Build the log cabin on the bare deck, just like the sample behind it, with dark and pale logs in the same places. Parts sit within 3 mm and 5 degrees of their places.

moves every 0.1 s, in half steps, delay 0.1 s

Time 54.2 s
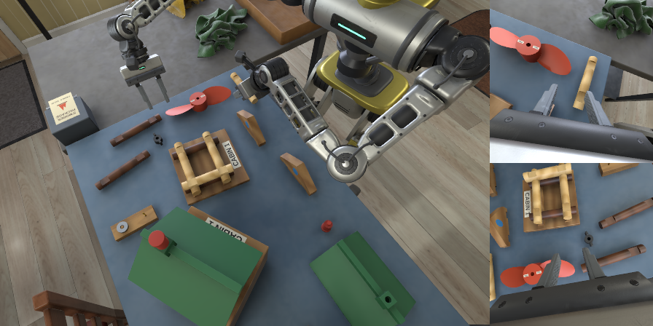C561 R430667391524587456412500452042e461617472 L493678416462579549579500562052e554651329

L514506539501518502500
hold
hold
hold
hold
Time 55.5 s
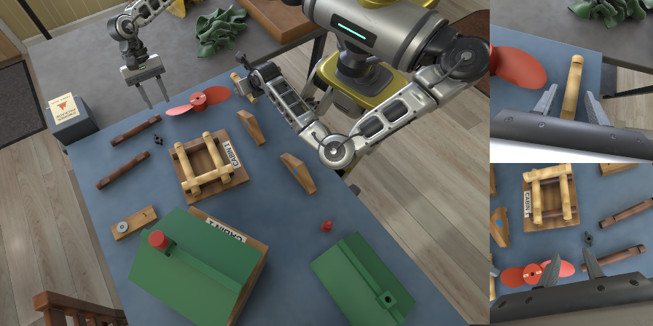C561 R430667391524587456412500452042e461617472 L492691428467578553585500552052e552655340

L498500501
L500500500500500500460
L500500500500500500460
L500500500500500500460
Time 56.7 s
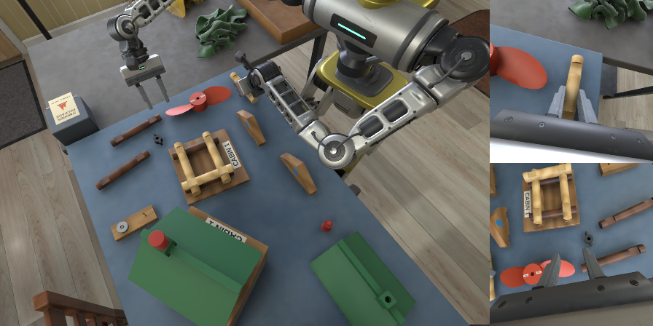C561 R430667391524587456412500452042e461617472 L491688427466578553584500555023e551655340

L454434427500448500500
L442458404500440500500
L436478396500438500500e507500485
L435488391500436500500
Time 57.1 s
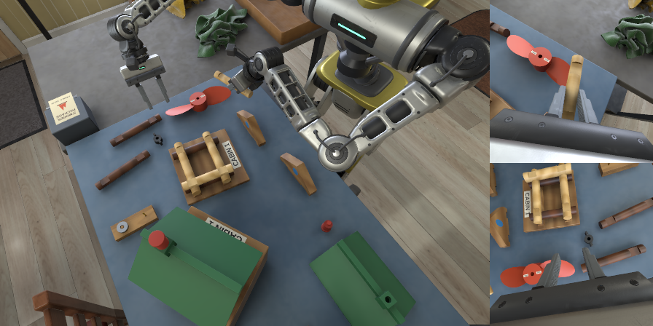C561 R430667391524587456412500452042e461617472 L482674413449578537559500581023e550650335

L437492390500436500500
L439492389500436500500e487466482
L440492390500438500500e478440474
L441494392500438500500e473430480
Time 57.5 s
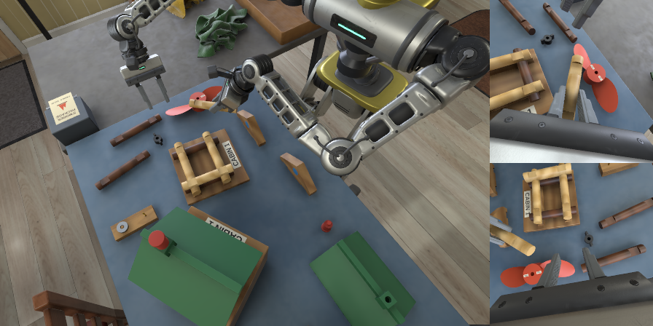C561 R430667391524587456412500452042e461617472 L468671388438578509514499599023e549647332

L448500399500438500500e472436493
L463514426500448500500e478458507
L479524454500460500500e482474516
L491516477498478501500e490486510
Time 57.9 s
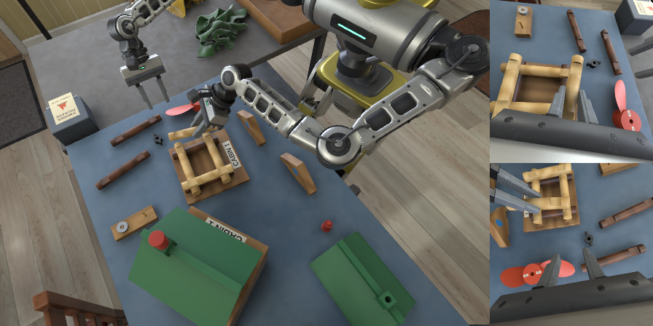C561 R430667391524587456412500452042e461617472 L456673366441578479466499594023e543633332

L498506494
hold
hold
L500514503
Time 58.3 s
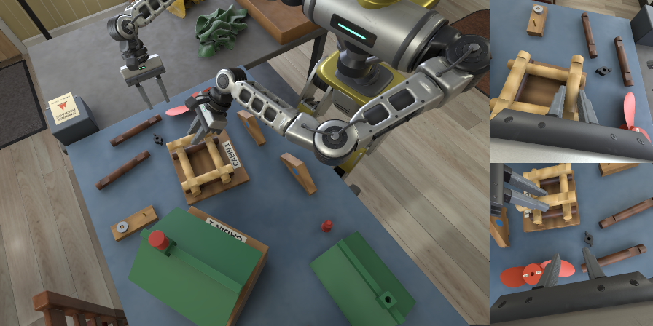C561 R430667391524587456412500452042e461617472 L455674364442578475460500592023e543633332

L500528503
L501530502
L500526500
L500520500
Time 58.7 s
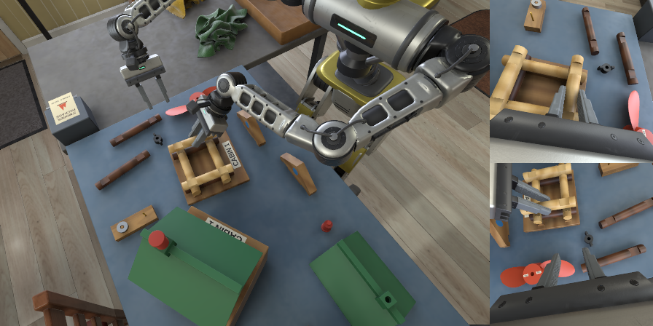C561 R430667391524587456412500452042e461617472 L455679365442578475461500592023e543635333

L500514500
L500508500
L500504500500498500519
hold
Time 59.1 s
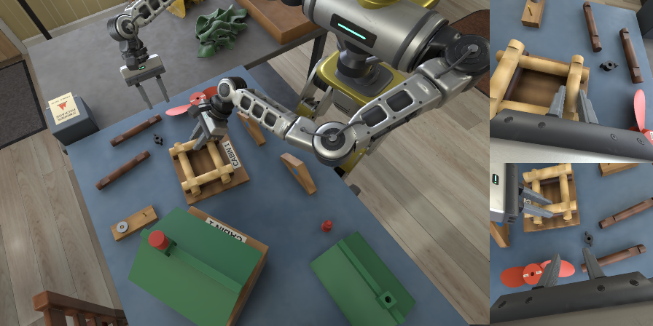C561 R430667391524587456412500452042e461617472 L455682365442578475461500592023e543637333

hold
hold
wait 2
R490506483500516500510 L515468494502506499500
R478512464499534498500 L535438484502512499500
